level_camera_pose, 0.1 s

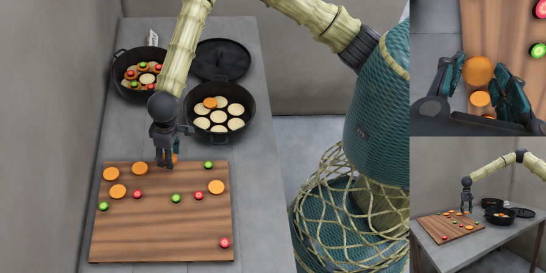R -115 1112 826, 0 100 0, -28 0 -96, 51. Base. Camera 1993, 0 78 63, 100 0 0
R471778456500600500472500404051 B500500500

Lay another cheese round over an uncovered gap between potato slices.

R475775460500600500472500404049
